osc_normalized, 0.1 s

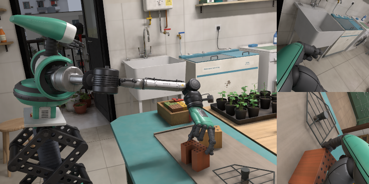R 465 -673 859, -36 -3 -93, 8 -100 0, 88, tips 15 -6 124, 24 101 126, 7 95 125, -10 40 64, -21 39 58. L 323 485 1175, 76 -47 -45, -50 -87 7, 96, tips 15 12 123, 21 -106 124, 4 -106 125, -13 -107 122, -28 -104 102. Base. Camera -53 -1352 1324, 38 88 -28, 90 -42 -8

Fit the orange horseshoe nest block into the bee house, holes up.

[0.000, 0.000, 0.000, 0.000, 0.000, 0.000, -0.50, 0.000, 0.000, 0.000, 0.000, 0.000, 0.000, 0.000, 0.000, 0.000, 0.000, 0.000, -0.012, 0.003, 0.003, -0.008, 0.000, 0.000, 0.000, 0.000, 0.000, 0.000, -1.00, 0.000, 0.000, 0.000, 0.000, 0.000, 0.000, 0.000, 0.000, 0.000, 0.000, 0.000, 0.000, 0.000, 0.000, 0.000, 0.000, 0.000, 0.000]
